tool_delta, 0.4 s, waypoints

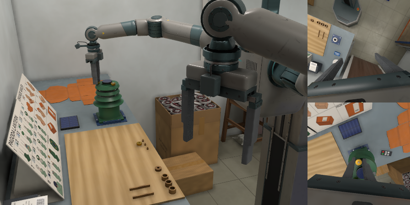R -323 540 1657, 0 100 0, 20 0 98, 28. L 121 331 577, 0 100 0, 75 0 -66, 128. Base. Camera 770, -1 38 93, 100 2 0

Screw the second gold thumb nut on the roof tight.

R498496499500500389500 L500499500500501501500 B499500500
